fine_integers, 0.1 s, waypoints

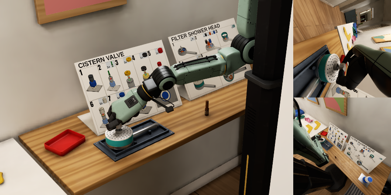R 193 497 87, 58 21 -79, -30 95 4, 11, tips 22 35 128, 23 76 130, 8 54 76, -13 52 67. Base. Camera -1078 979 908, 80 -38 -46, -45 -89 -4
19325,49748,8665,-3606,24594,1766,1099,2172,3492,12838,2349,7601,13034,811,5401,7589,-1336,5152,6688,0,0,0

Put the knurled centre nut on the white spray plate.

19360,49752,8467,-3619,24587,1730,0,2351,4021,12605,2462,6770,12690,812,5375,7614,-1338,5155,6680,75,0,1
